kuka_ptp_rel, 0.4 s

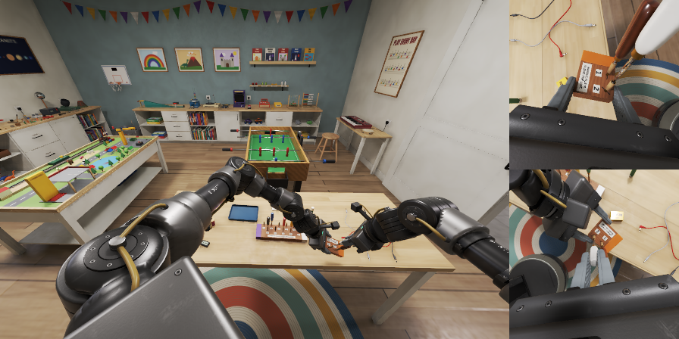R joints 84 -5 -89 57 -62 -2 -116, 621 110 227, 15 41 -90, 99 -11 12, 13. L joints 78 33 -114 86 -19 -16 -115, 654 173 113, 51 -38 -77, -84 -43 -33, 60. Torso joints 808. Camera 112 65 771, 59 61 -53, 72 -69 0

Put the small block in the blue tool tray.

R: PTP_REL {A1 -0.84, A2 -1.39, A3 -0.98, A4 -2.82, A5 1.26, A6 0.53, A7 -1.34}
R: GRIP(0.2)
L: GRIP(49.7)
